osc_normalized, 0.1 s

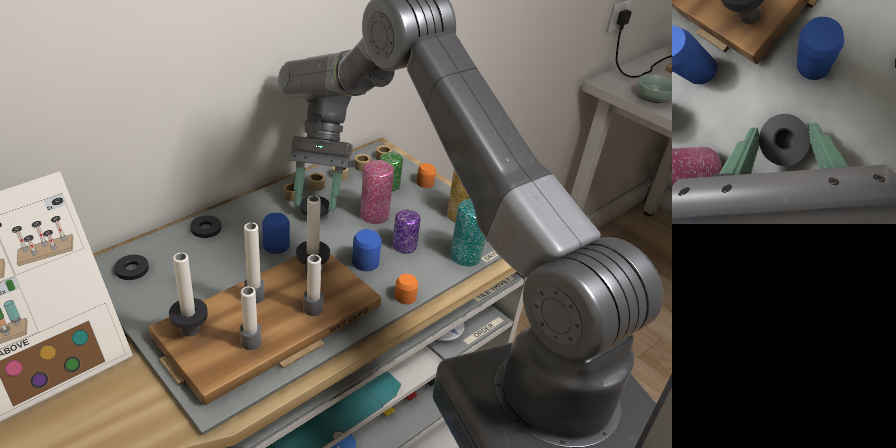R 632 163 43, -46 26 -85, 50 87 0, 57. Base. Camera -401 497 839, 74 -27 -62, -32 -95 3

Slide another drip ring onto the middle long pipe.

[-0.051, 0.037, 0.121, -0.001, 0.000, 0.012, 0.15, 0.000, 0.000, 0.000]
